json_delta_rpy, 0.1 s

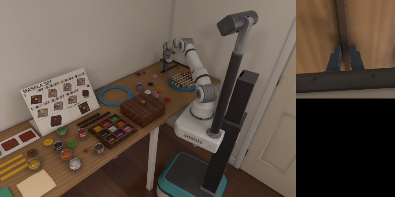R 596 -456 884, 1 0 -100, -97 24 -1, 17. Base. Camera -232 1211 1859, 42 -70 -58, -84 -54 5

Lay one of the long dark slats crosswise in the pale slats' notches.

{"arm": {"grip": 0.00}}
